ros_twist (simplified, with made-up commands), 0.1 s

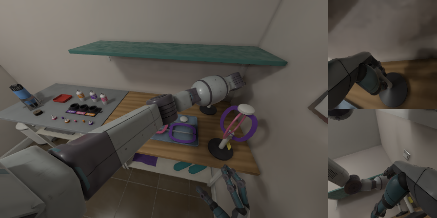R 403 -78 125, 61 79 8, 39 -39 83, 119, tips 21 -14 152, 30 130 154, 6 130 154. L 977 -21 95, 4 1 -100, -67 -74 -3, 13, tips 22 -40 153, 34 -75 155, 8 -72 154. Base. Head 24 41. Camera 213 34 598, 69 31 -66, 41 -91 0

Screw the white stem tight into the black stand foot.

right_twist: {linear: {x: 0.000, y: 0.000, z: 0.000}, angular: {x: 0.00, y: 0.00, z: 0.00}}
right_gripper: {position: 0.119}
right_thumb: {thumb_x: 0.000, thumb_y: 0.000, thumb_z: 0.000}
right_index: {index_x: 0.000, index_y: 0.000, index_z: 0.000}
right_middle: {middle_x: 0.000, middle_y: 0.000, middle_z: 0.000}
left_twist: {linear: {x: 0.001, y: 0.003, z: 0.000}, angular: {x: 0.01, y: 0.00, z: -1.13}}
left_gripper: {position: 0.000}
left_thumb: {thumb_x: 0.000, thumb_y: 0.000, thumb_z: 0.000}
left_index: {index_x: 0.000, index_y: 0.000, index_z: 0.000}
left_middle: {middle_x: 0.000, middle_y: 0.000, middle_z: 0.000}
cmd_vel: {linear: {x: 0.000, y: 0.000}, angular: {z: 0.00}}
head: {pan: 0.00, tilt: 0.00}
